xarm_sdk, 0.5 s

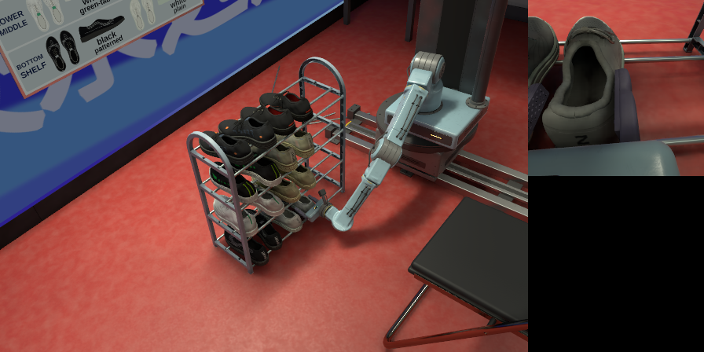R 596 -209 92, -16 -99 -2, -96 15 25, 70. Base. Camera 1738 741 1593, -51 -54 -67, -66 75 -10
arm.set_servo_cartesian([595.6, -208.9, 92.1, 95.5, -75.6, -14.5])
arm.set_gripper_position(825)
base.move(0.0, 0.0, 0.0)

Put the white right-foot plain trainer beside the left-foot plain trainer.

arm.set_servo_cartesian([592.6, -207.9, 93.0, 95.6, -75.6, -14.6])
